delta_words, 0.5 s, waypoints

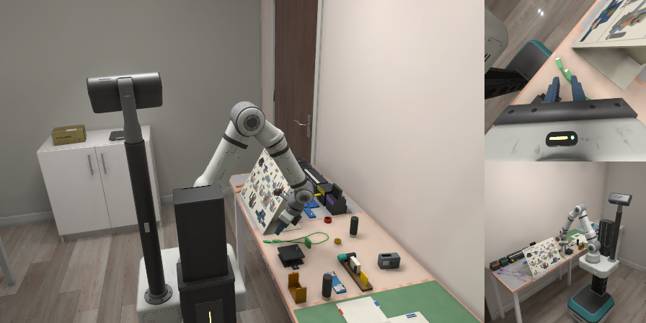R 125 830 1234, -38 90 23, 53 0 85, 23. Base. Camera 900, -1 39 92, 100 3 0

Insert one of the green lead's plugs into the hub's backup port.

R left 38 down 9 away 7 ccw 14 B500500500
